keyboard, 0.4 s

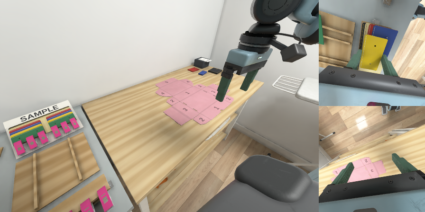R 228 194 318, 0 100 0, -87 0 -50, 110. L -479 365 -87, -1 100 0, 63 1 -77, 56. Base. Camera 467, 0 62 78, 100 0 0

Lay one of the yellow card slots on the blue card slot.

L> d30 f9 s3 x2
